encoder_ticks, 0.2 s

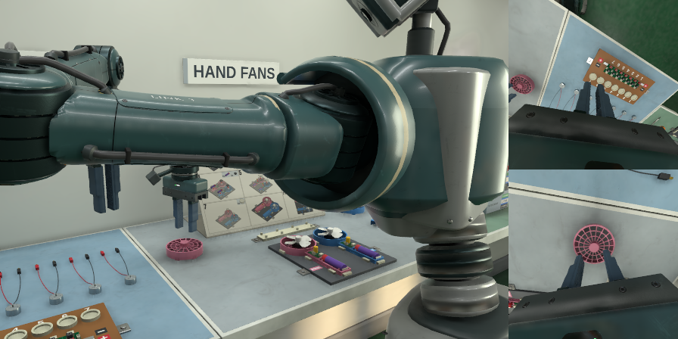R joints 89 -4 -105 50 -81 77 -43, 549 36 75, 0 1 -100, 99 11 0, 36. L joints 107 73 -93 117 100 -99 44, 380 328 233, 1 0 -100, 0 100 0, 12. Torso joints 385. Base. Camera -189 625 417, 64 -74 -21, -75 -66 1
3055,2005,848,2620,1129,2923,1560,36,3261,2883,989,3380,3184,922,2551,12,385,0,0,2048

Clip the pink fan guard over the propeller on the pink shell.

3040,1991,844,2594,1124,2915,1549,36,3261,2884,989,3380,3184,922,2551,12,385,0,0,2048
